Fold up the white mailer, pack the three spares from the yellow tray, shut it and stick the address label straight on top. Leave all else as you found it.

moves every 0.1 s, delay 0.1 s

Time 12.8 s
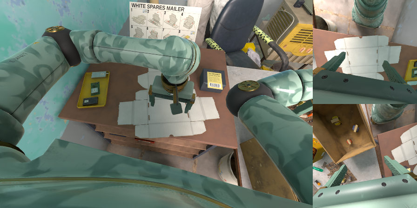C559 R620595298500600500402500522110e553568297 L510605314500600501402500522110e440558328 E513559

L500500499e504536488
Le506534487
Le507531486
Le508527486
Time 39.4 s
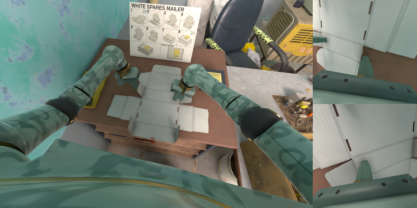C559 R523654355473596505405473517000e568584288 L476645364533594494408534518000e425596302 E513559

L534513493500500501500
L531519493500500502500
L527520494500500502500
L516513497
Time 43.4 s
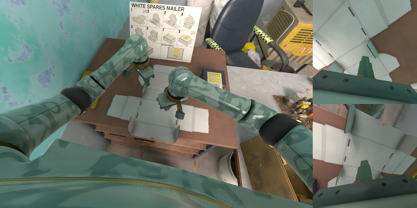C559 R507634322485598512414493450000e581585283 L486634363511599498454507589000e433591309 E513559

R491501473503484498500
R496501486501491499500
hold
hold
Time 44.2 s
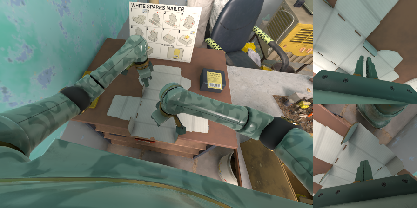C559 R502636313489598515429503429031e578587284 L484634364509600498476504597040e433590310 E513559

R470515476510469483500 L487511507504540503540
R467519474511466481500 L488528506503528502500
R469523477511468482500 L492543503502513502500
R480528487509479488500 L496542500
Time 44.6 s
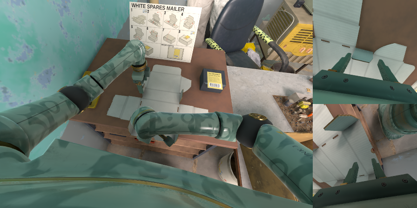C559 R490644302505595530474530408040e560589285 L479646366504600499517500599080e433591309 E513559

R493532498506491494500 L499531500501501501500
R499526502503497498500 L500521500
R501517503 L500513500
R502508506 L499508499
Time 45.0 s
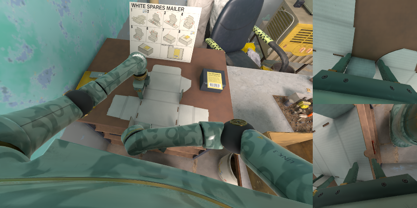C559 R487655303507593537484537409040e555592283 L479655367503600500518500598079e436593309 E513559

R503501512
R502491511
R501483507500501501500
R502476511502501504500
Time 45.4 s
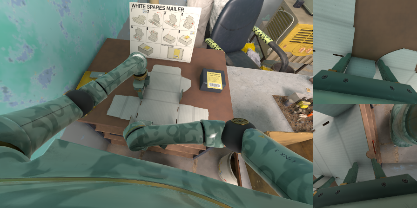C559 R488652305507593536483536408041e556590284 L479655367503600500518500598079e436593309 E513559

R503472517503500508500
R505473525504501511500
R507479531503501513500 L500508497
R506492531496500516500
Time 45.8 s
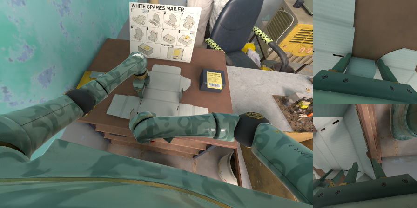C559 R490642312492593537478535409040e566586287 L479655368503600500518499598079e436592309 E513559

R505503523488498518500
R503507513481495516500
R501505504479493513500
R500502501486495508500
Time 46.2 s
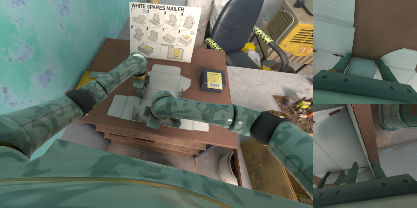C559 R490643317469595511481505402040e575584287 L479655368503600500518499598079e436592309 E513559

hold
R501500502499500501500
hold
hold
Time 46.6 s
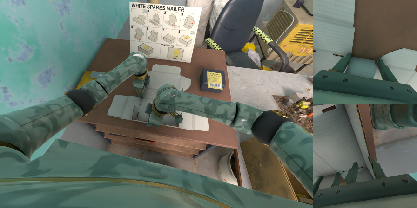C559 R490643317466594506482500402040e575584287 L479655368503600500517499598079e436592309 E513559

R502500504500500500493
R502500505500499500500
R502500505501499500493
L500506497
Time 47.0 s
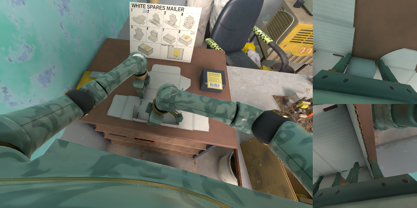C559 R490643318466594506484500401027e575584287 L479655368503600500517499598079e436592309 E513559

R502501502500500499493 L500495497499500497500
R502502501 L500485498499499496500
R500501500500500500493 L500484500
L500492499
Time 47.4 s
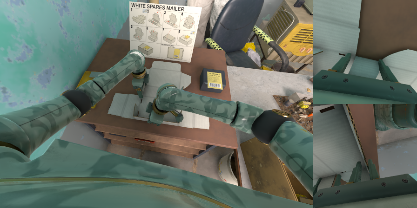C559 R491644318466594505484500401013e575584286 L479651367506600499516500599080e433592308 E513559

R500500501500501500495
R500500501
R500500500500500500497
hold
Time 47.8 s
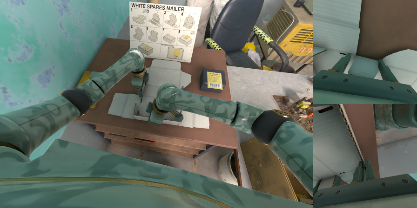C559 R491644318466594506484500401003e575584286 L479650367506600499516500599080e433592308 E513559

R500501499500500500497
hold
L501499498
R500501499499500500504 L504496496500501499500
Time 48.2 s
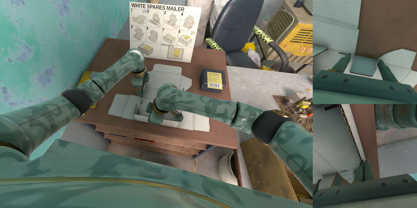C559 R491644318467594506484501401002e575584287 L479650366507600499516500599080e433592308 E513559

L504492493
L501488490500501500500
L497484486
L496481481
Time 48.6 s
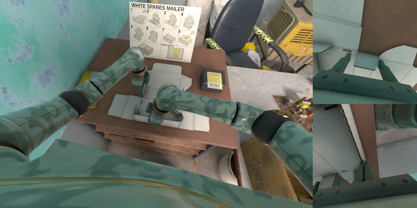C559 R490644318466594505485500401002e575584286 L479645363507600500518499598080e430593306 E513559

R500501501 L495481475
L494484470e482505490
L493490467497500501500e483505489
L493496467496500501500
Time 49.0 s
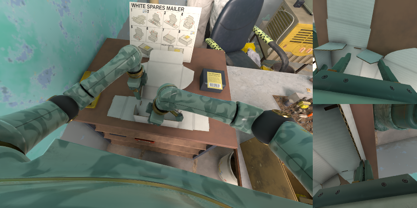C559 R490644318466594504485499401002e575584287 L477637352507600501518498598080e421595303 E513559

L494502468495501501500
L494507469
L495511475
L497513484
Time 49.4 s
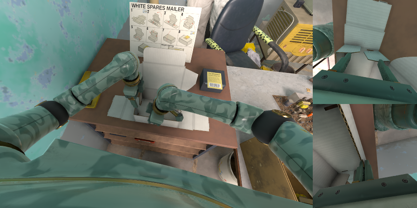C559 R490644318466594505485500401002e575584287 L476637341507600499518499598080e415596298 E513559

L498512493
hold
hold
hold
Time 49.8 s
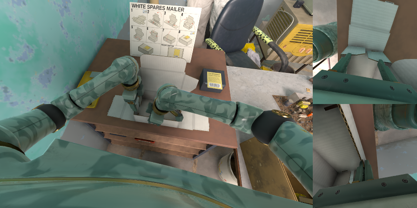C559 R490644318466594505485500401002e575584287 L475638339507600499518499598079e414597298 E513559

R500501503500502500510
R500501503500502500506
hold
L499509500
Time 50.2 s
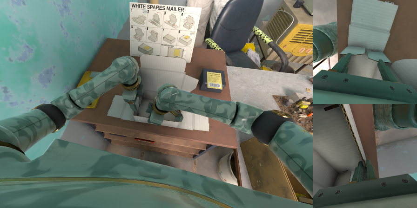C559 R490644319466594505484500401007e575584287 L475638339507600499518499598079e414597297 E513559

R500496502
R500489502
R501477502500501500500
R503465503500502500500
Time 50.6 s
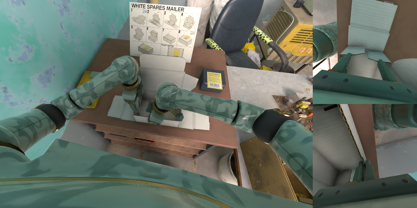C559 R491639318466594506483500401007e576582288 L475638339507600499518499598079e414597297 E513559

R518468504498509498500
R543483504494520496500
R560496504492527495500
R567502504492530494500
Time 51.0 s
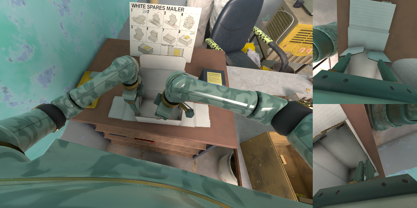C559 R507631320473596508458496409007e589575288 L475638339507600499519500598079e414597298 E513559

R567504504492531493500
R568504504492532493500
R568505504492531493500
R567505504492531493500
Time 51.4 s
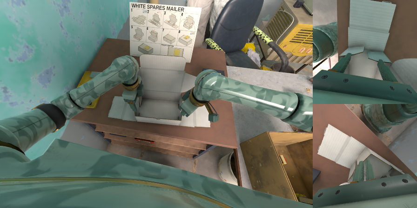C559 R536632322486599507422493438007e605569281 L475638339507600499519500598079e414596298 E513559

R566509503492533494500
R564516502493536494500
R557526502494537494500
R547536502496538495500
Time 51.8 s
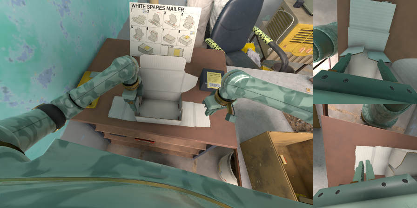C559 R563640323496600501401496488007e614567273 L475638339507600498519500598079e414596298 E513559

R530540502498529496500
R512538502500515497500
R495527502
R486512503500500500500
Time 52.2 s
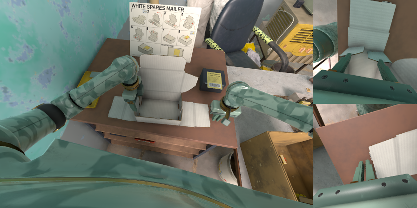C559 R570655324500600500401500516007e612573271 L475638339507600498519500598079e414596298 E513559

R487503503500500500500
R489500503
hold
hold
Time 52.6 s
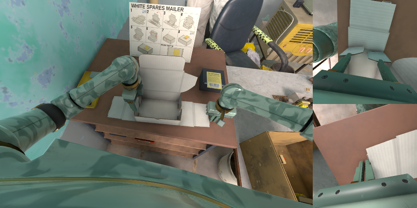C559 R568655324502600500401502516006e610574273 L475638339506600498518500598079e414596298 E513559

hold
R499500503500496502500
R504499506500494502500
R504499513501495501500
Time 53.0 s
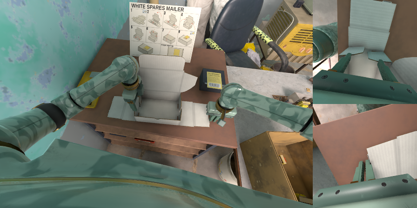C559 R569655325501600499401501512007e611574272 L475638339507600498518501598079e414596298 E513559

R501500517
R496501513500500501500
R493500507
R494500503500500500500
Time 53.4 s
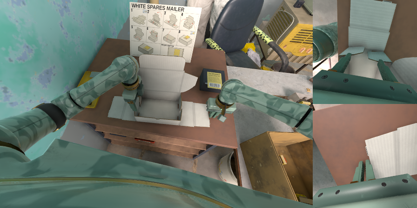C559 R569655330500600500401500510007e608574275 L475638339507600498519501598079e414596298 E513559

hold
hold
R497495501501500503500
R495490502501500507500
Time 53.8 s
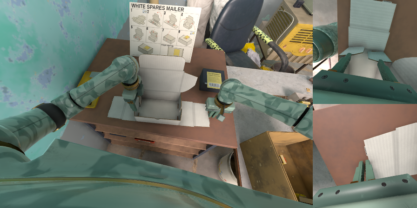C559 R568655330499600500401499510007e608574275 L475638339507600498519501598079e414596298 E513559

R492484502501500513500
R489480502502500517500
R485482503503500521500 L499509499498500500500
R482487503503500523500
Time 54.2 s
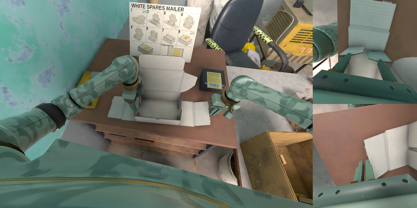C559 R566647330477597502403477510006e613573270 L475638339507600498518501598079e414596298 E513559

R479496503503500524500
R476507504503500524500
R473518503502500519500
R474522502501500512500
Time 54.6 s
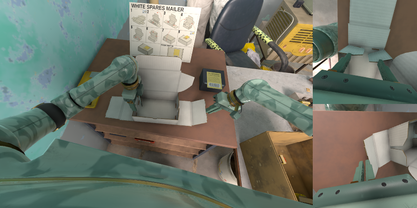C559 R558649331448585505415448508006e613579265 L474638339506600498518501598080e414596298 E513559

R481516502501500507500
R483507501
R488496501500500502500
R490484501500500504500
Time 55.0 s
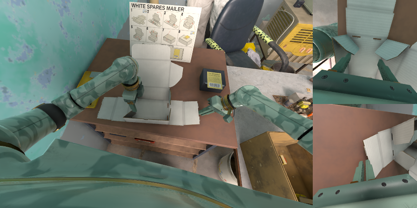C559 R552651331442581505419442508007e610582265 L475639338506600496518503598080e414596297 E513559

R490477501501500507500
R486476501501500508500
R482478501501500509500
R481482502501500509500
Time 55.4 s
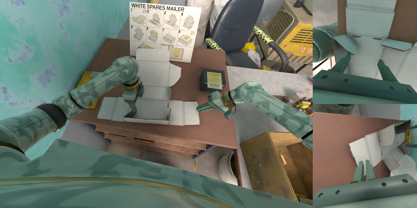C559 R547642332433574507426433507007e611581264 L475639338506600496518503598080e414597297 E513559

R487490501e500499502
R496497501500500502500
hold
hold
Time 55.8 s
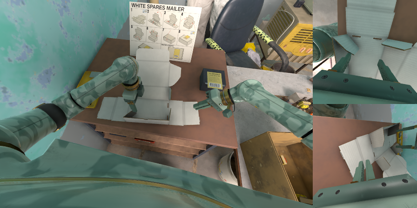C559 R544639332430571507429429507007e611580265 L475639338506600496518503598080e414596297 E513559

R492493494505493495537
R483485489511483490500
R474478484516474485500
R465474480521466481500
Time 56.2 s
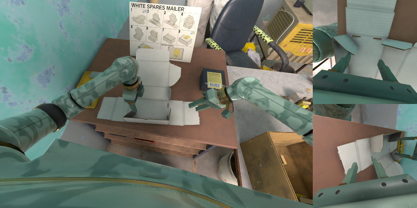C559 R537633328439579503422441480044e612577268 L475639338506600496518503598080e414596297 E513559

R458479481522462482500
R451487484522460485500
R444497487521458488500
R440504489519456491500
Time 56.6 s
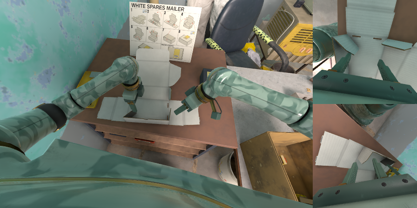C559 R516627320458591502443475422044e601575280 L475639338506600496518503598080e414596297 E513559

R441510491517458492500
R446513492516462493500
R465521495511475496500
R486528498505490499500
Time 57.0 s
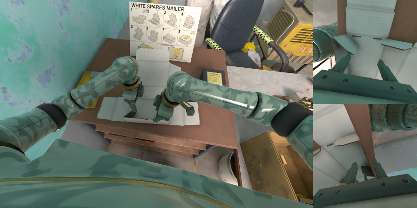C559 R495634317466594502492499400044e581578289 L475639338507600496518503598079e415596297 E513559

R498528500
R500523500500500500500
R500513500
hold
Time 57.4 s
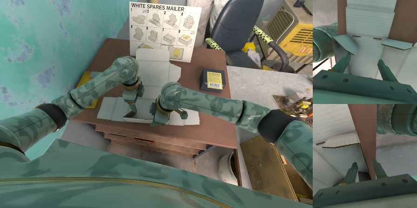C559 R494643317466594502494500400044e578583286 L475639338506600496518503598080e415596297 E513559

R501500500
hold
hold
hold
R500500501500500500493 L500502500501500500521
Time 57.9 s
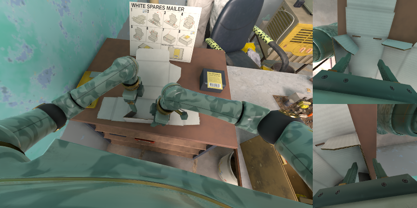C559 R494643317466594502493500400044e578583286 L475639338506600496518503598080e414596297 E513559

R500500503
R500500503500500500493 L499497500
R500500502 L499491500
R500500501500500500493 L500481501e498493506
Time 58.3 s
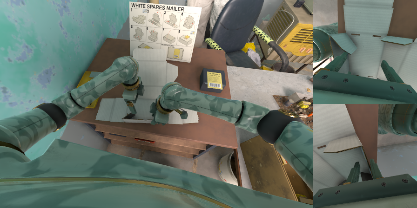C559 R494643318466594502494500400030e578583286 L475638338506600496518503598101e414596298 E513559

L500477501e498490509
R503500498500501500493 L501484503e500493508
R507501498500503500500 L503494507
R512501498500504500493 L506498514
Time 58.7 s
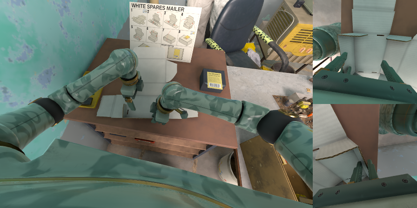C559 R495644318466594502493500400017e580583286 L475631339506600497518502598101e414593301 E513559

R515500498500504500500 L509499521501501500500
R516500498500504500497 L511499526
R516500498499504500500 L511498529
R516501497499505500497 L511498527502501500500
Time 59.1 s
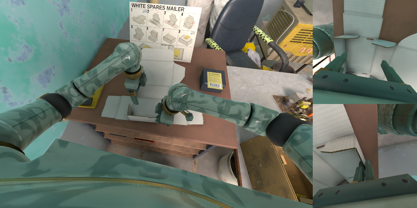C559 R501643317466594505487501401006e586583283 L479630349506600497519502598101e422591306 E513559

R516501497499505500500 L510498524
R512501498499504500500 L507499517e515499504
R509501499500503500500 L504499510501500499500
R505501499 L502500504
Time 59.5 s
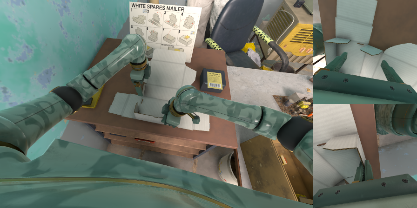C559 R507643317466594507481500402002e591583281 L482630358507600498520501598101e429590309 E513559

R503501499499501500504
R501501499 L500499500
hold
hold
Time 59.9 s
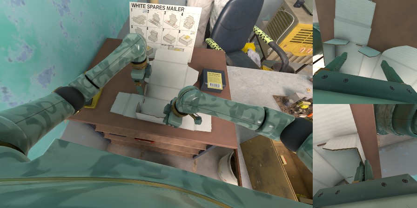C559 R508643317466594507480500402002e591583281 L483630359507600499520500598101e429590309 E513559

hold
L500512503500501500494
L499524507
L499527505
L500523502
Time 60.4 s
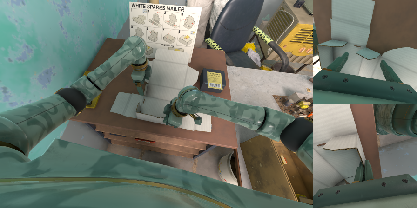C559 R508643317466594507480500402002e591583281 L482636361507600498521500598095e431592308 E513559

L500514500
hold
hold
hold
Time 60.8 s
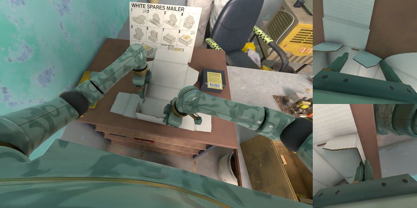C559 R508643317466594507480500402002e591583281 L483642361507600498521500598095e431593307 E513559

R500501500500500500490 L500499500500500500486
L500498499
L499495492
L497491485
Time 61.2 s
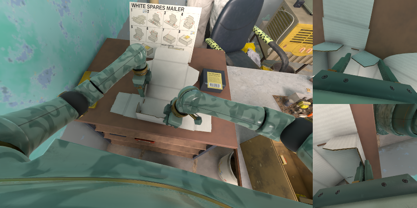C559 R508643316466594507480500402002e591583281 L482641360507600499521500598081e430593307 E513559

L495491480
L494493477
L494496474499501501500
L494499473498501501500e487505490
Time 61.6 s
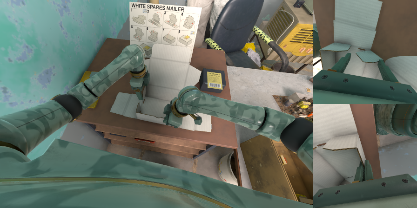C559 R508643316466594507480500402002e591583281 L480637352507600499521499598081e423595303 E513559

L494502474497500500500e489506489
L495505477
L497507484
L498508492
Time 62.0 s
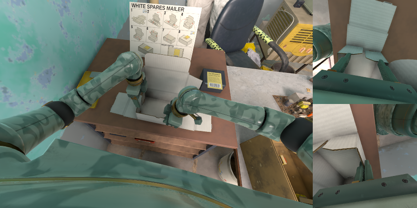C559 R508644317466594507480500402002e591583281 L478638342507600498521501598081e419597298 E513559

L499508495
hold
hold
R499501501499501499516
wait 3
